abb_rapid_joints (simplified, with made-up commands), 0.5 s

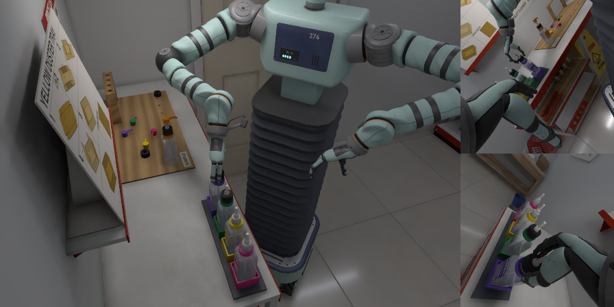R joints 60 45 -68 105 61 -76 79, 486 -83 173, 0 -1 -100, 93 35 0, 41, tips 13 13 105, 18 67 106, 3 66 105. L joints 65 85 -91 131 78 -30 13, 337 210 182, 0 0 -100, -50 87 0, 81, tips 13 10 103, 18 -89 104, 3 -90 105. Torso joints 402. Base. Camera 1122 280 879, -68 -35 -65, -47 89 1
T_ROB_R: MoveAbsJ [59.7,44.7,-68.0,105.4,61.4,-76.1,78.8], v10, fine, tool0;
T_ROB_R: g_MoveTo 40.8;
T_ROB_R: Set_thumb [12.6,12.9,104.7];
T_ROB_R: Set_index [17.7,66.5,105.7];
T_ROB_R: Set_middle [3.5,66.1,105.2];
T_ROB_L: MoveAbsJ [65.3,85.3,-90.5,131.0,78.4,-30.2,13.5], v10, fine, tool0;
T_ROB_L: g_MoveTo 80.6;
T_ROB_L: Set_thumb [12.7,10.3,103.3];
T_ROB_L: Set_index [17.8,-89.0,104.3];
T_ROB_L: Set_middle [3.5,-89.5,105.2];
Set_torso [401.5];
Set_base [0.0,0.0,0.0];

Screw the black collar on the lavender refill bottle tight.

T_ROB_R: MoveAbsJ [62.5,47.5,-68.7,91.0,102.7,-54.1,-7.1], v150, fine, tool0;
T_ROB_R: Set_thumb [12.7,12.9,104.7];
T_ROB_R: Set_index [17.5,66.4,105.7];
T_ROB_R: Set_middle [3.5,66.2,105.1];
T_ROB_L: MoveAbsJ [65.4,85.3,-90.5,131.0,78.4,-30.3,13.5], v10, fine, tool0;
Set_base [0.1,0.1,0.0];
